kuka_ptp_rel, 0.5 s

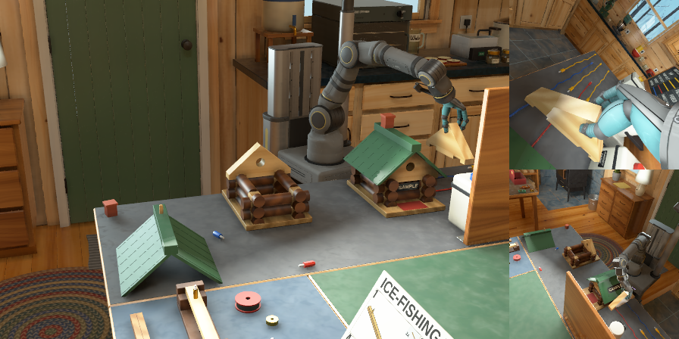R joints -20 17 -13 81 41 74 -82, 479 178 1018, 0 0 -100, 16 99 0, 28, tips 13 19 105, 17 59 106, 3 60 105. Torso joints 453. Base. Camera 1771 -1257 1573, -82 46 -35, 49 87 0

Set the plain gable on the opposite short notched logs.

PTP_REL {A1 -1.72, A2 1.70, A3 -8.60, A4 -11.11, A5 -2.02, A6 0.52, A7 18.64}
GRIP(13.1)
